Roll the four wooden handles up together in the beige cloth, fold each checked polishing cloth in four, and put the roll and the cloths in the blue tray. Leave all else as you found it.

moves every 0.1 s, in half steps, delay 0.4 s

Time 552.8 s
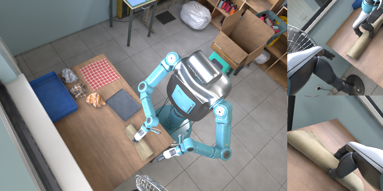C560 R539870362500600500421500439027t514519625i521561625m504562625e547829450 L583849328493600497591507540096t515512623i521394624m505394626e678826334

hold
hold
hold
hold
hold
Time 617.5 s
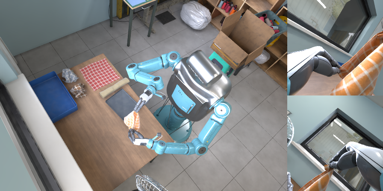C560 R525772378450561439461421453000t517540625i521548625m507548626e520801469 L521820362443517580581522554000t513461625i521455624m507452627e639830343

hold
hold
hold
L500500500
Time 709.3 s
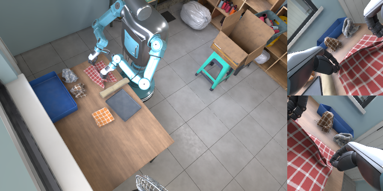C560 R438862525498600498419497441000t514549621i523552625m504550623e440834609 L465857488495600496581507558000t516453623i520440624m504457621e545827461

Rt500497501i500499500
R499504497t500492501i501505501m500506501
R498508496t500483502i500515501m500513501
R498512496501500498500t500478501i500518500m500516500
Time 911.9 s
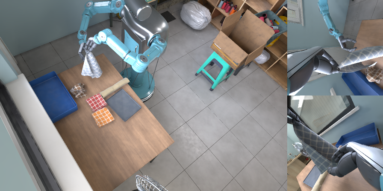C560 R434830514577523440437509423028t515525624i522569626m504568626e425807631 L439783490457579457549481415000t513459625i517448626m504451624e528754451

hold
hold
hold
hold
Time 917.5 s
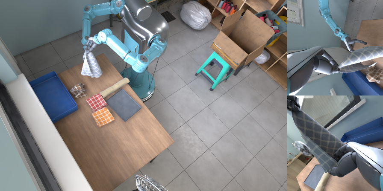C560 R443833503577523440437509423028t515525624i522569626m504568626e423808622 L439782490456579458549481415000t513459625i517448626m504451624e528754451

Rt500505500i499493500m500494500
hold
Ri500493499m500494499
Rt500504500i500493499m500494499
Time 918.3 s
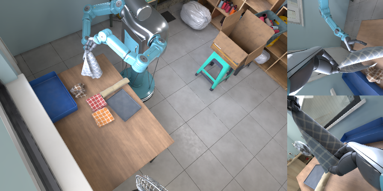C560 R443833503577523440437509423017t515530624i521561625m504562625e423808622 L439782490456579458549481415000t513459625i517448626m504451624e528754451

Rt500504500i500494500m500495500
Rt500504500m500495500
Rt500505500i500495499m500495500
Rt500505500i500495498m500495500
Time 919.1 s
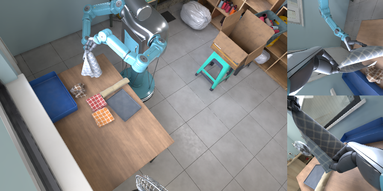C560 R443833503577523440437509423000t515537625i521550625m504550626e423808622 L439782490456579458549481415000t513459625i517448626m504451624e528754451

Rt502525490i497485493m501492496
hold
hold
hold
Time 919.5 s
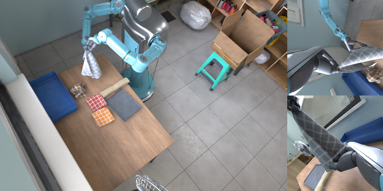C560 R443833503577523440437509423000t515538625i522549625m504548626e423808622 L439782490456579458549481415000t513459625i517448626m504451624e528754451

hold
hold
hold
hold
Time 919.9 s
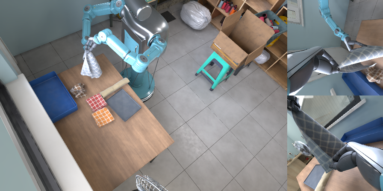C560 R443833503577523440437509423000t516539625i524548625m505548626e423808622 L439782490456579458549481415000t513459625i517448626m504451624e528754451

hold
hold
hold
hold
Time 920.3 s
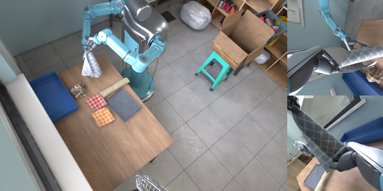C560 R443833503577523440437509423000t516539625i524548625m505548626e423808622 L439782490456579458549481415000t513459625i517448626m504451624e528754451

hold
hold
hold
hold
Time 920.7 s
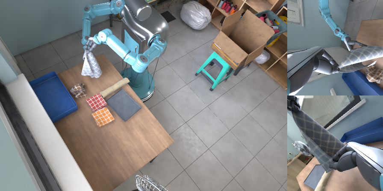C560 R443833503577523440437509423000t516539625i524548625m505548626e423808622 L439782490456579458549481415000t513459625i517448626m504451624e528754451

hold
hold
Re506510501
Re512520503
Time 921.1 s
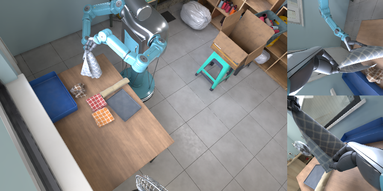C560 R443833503577523440437509423000t516539625i524548625m505548626e423808622 L439782490456579458549481415000t513459625i517448626m504451624e528754451

Re515528502
Re517532503
Re520536502
R497498501502500501500e517526503 L501500498502496501500
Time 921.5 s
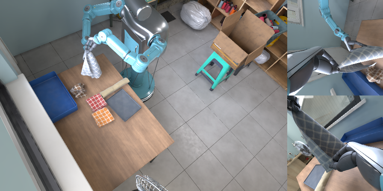C560 R443833503577523440437509423000t516539625i524548625m505548626e424810622 L439782490456579458549481415000t513459625i517448626m504451624e528754451

R495498504506500506500e502502504 L502500492504490500500
R490496508508502510500e491480506 L503502488507484500500
R488494509510502511500e485470510 L503504488509482501500
R487490511510502511500e484468507 L505502489511482502500
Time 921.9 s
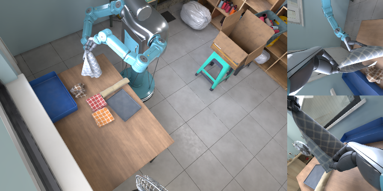C560 R443834503577523440437509423000t516539625i524548625m505548626e428817623 L439783490456579458549481415000t513459625i517448626m504451624e528754451

R487492511509502512500e484468507 L506504487511482502500
R487492511509502512500 L504504486511480502500
R485492510511504513500 L504504486511478502500
R485490510512504514500e495486504 L504504486513476501500e513496494
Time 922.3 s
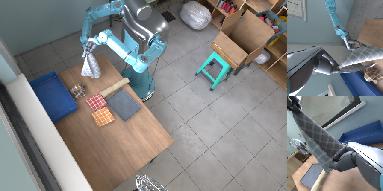C560 R441833505574532441436509424000t516539625i524548625m505548626e425812624 L440783487461582457559486420000t513459625i517448626m504451624e530754450

R482488510512504514500e492476505 L505506484513476501500
R481486512514504515500 L504506481513474501500
R482484510513504517500 L504508481515472502500
R482484510515504518500 L506510483517470503500
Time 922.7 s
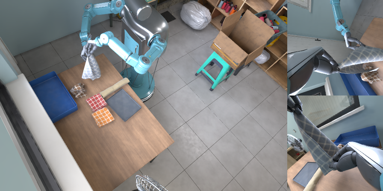C560 R438831507569543442433509426000t516539625i524548625m505548626e423807626 L441784484466585459571493429000t513458625i517448626m504451624e532754449

R479482511515504518500 L506512483517470503500
R479480511516504519500 L506512483515468502500
R480478509516504519500 L506514483515468502500
R481478507516504519500 L506516483517468503500
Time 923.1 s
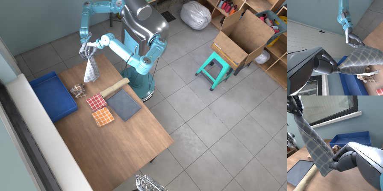C560 R434829510561557445430508429000t516539625i524548625m505548626e421801627 L442786481474589462583501445000t513458625i517448626m504451625e535755447

R481478507518504520500 L504518481518466501500
R482476506518504520500 L503518483518466501500
R482476506516506519500 L504518486517468503500
R484476504516506519500 L506520487517468503500e504504498
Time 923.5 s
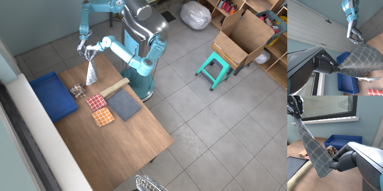C560 R429825512551571451427506432000t516539625i524548625m505548626e419797625 L444789477480593468594509467000t513458625i517448626m504451625e537757446

R485476502516504519500 L504520486517468503500e504504498
R485476502516504519500 L503518488517468503500e501504498
R486476501515504518500 L503520490516470500500e499510497
R487476499515504518500 L502518492515472502500e496510500
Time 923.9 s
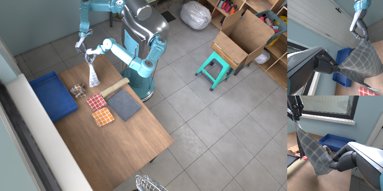C560 R424820514536584460423503436000t516539625i524548625m505548626e417792621 L445794474486596477599513496000t514458625i517447626m504451625e538759445

R487476499515504518500 L501516494515472502500
R489480498514504515500 L500518496513474501500
R490482497512504514500 L498518496512476503500
R491482495511502513500 L499516495511478502500
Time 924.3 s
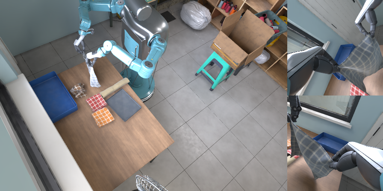C560 R420816515524592468421499438000t516539625i524548625m505548626e416787616 L446797472489598485598514517000t514458625i517447626m504451625e537760445

R493482496512502512500 L501514498511480502500
R492482498512504512500 L501514498511480502500
R493484496509504512500 L499514497511480502500
R493484496509502512500 L499514497509482501500
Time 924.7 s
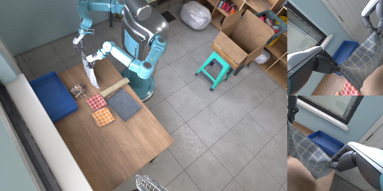C560 R417811514511597478420496440000t516539625i524548625m505548626e415783610 L446801471489599494591513538000t514458625i517447626m504451625e536763445

R495484497510502511500 L498514499509482501500
R497488498506502509500 L498510499506486501500
R499494497
R498498499502500501500 L502502501502498501500
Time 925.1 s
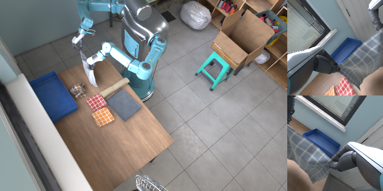C560 R416808514503599484419493442000t516539625i524548625m505548626e415779605 L446804471488599499585510551000t515458625i517447626m504451625e535765445

R500500500
L500500500
hold
hold
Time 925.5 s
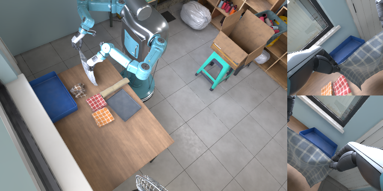C560 R415806514498599488419491442000t516539625i524548625m505548626e415777602 L445806471488599502581509558000t515458625i517447626m504451625e534766445

hold
hold
hold
hold
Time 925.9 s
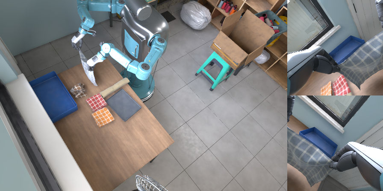C560 R415806514498599488419492442000t516539625i524548625m505548626e415777602 L445806471487599503581509558000t515458625i517447626m504451625e534766445

hold
hold
hold
hold
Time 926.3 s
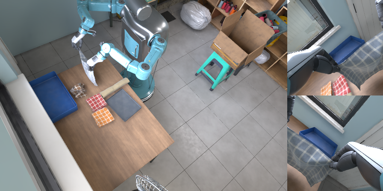C560 R415806514498599488419492442000t516539625i524548625m505548626e415777602 L445806471487599503581509558000t515458625i517447626m504451625e534766445

hold
hold
hold
hold
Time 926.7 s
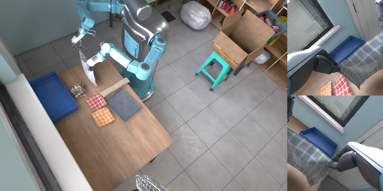C560 R415806514498599488419492442000t516539625i524548625m505548626e415777602 L445806471487599502581509558000t515458625i517447626m504451625e534766445

hold
R502500501e500492500 L502500501
R512502512 L514500508501500498500
R524502522 L526502518e512494496
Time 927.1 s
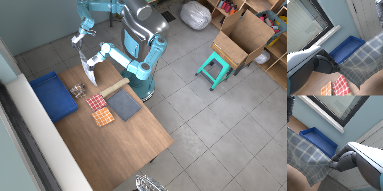C560 R415806514498599488419492442000t516539625i524548625m505548626e415777602 L445806471487599502581509558000t515458625i517447626m504451625e534766445

R533504530 L536504526e514488497
R539506533501500498500 L541506529499500497500e515492495
R545510537 L548510533
R551512540 L551512536
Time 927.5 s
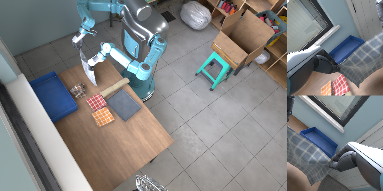C560 R417806516498599488419492442000t516539625i524548625m505548626e415776604 L448806473488599503581508558000t515458625i517446626m504451625e535765445

R552514541501500498500 L553514539501500498500
R551516540502500497500 L552514538502500497500
R547518535 L548516533
R542516530e502496501 L542518530
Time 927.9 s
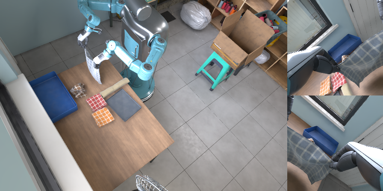C560 R427808524499599488419492442000t516539625i524548625m505548626e415777608 L458808480489599503581508558000t515458625i517446626m504451625e539765443

R537516524503500499500e499498497 L537516527502500497500
R530512520 L531514521
R519508511502500497500 L516508512
R507502504501500498500
